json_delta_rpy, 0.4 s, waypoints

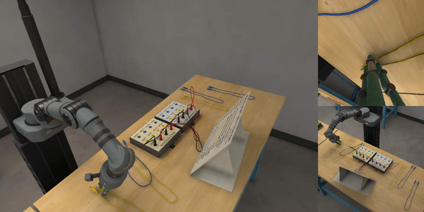R 568 -44 20, -47 -7 -88, 87 14 -47, 24. Base. Camera 1137 -337 832, -52 64 -56, 80 60 -5

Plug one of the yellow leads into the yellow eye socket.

{"arm": {"position": {"x": -14.6, "y": -0.6, "z": -1.0}, "rotation": {"roll": -0.1, "pitch": 0.3, "yaw": 0.0}}}
